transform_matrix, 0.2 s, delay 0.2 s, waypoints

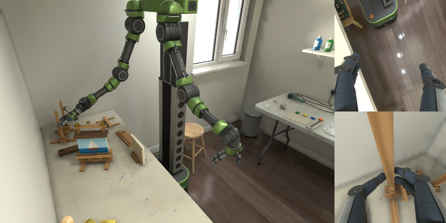R 730 -221 159, 77 -35 -53, -39 -92 2, 15, tips 0 -17 145, 12 15 147, -12 15 146. L 34 735 172, -2 -31 -95, -88 46 -13, 126, tips 0 75 145, 12 -74 147, -12 -74 147. Base. Camera 810 1269 955, -50 -72 -47, -83 56 1
right matrix: 0.494 -0.394 0.775 0.730 -0.189 -0.919 -0.346 -0.221 0.848 0.025 -0.529 0.159; gripper: 0.015; thumb: 0.000 -0.017 0.145; index: 0.012 0.015 0.147; middle: -0.012 0.015 0.146
left matrix: -0.476 -0.880 -0.015 0.034 -0.835 0.457 -0.306 0.735 0.276 -0.133 -0.952 0.172; gripper: 0.126; thumb: 0.000 0.075 0.145; index: 0.012 -0.074 0.147; middle: -0.012 -0.074 0.147
base: 0.000 0.000 0.000

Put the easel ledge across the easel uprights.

right matrix: 0.498 -0.393 0.773 0.730 -0.191 -0.919 -0.345 -0.221 0.846 0.024 -0.533 0.158; gripper: 0.087; thumb: 0.000 -0.053 0.145; index: 0.012 0.052 0.147; middle: -0.012 0.052 0.147
left matrix: -0.476 -0.880 -0.015 0.035 -0.835 0.457 -0.306 0.734 0.276 -0.133 -0.952 0.173
base: 0.000 -0.001 0.000
